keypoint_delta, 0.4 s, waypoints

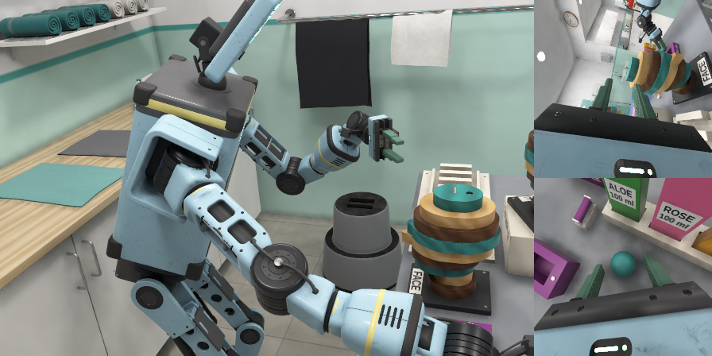R 352 751 621, 54 82 20, 35 0 -94, 70. L 276 490 1164, 25 0 -97, 0 100 0, 37. Base. Camera 765, -4 42 91, 99 10 0

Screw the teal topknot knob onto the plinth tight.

R505508502505500487495500512 L500500500 B500500500
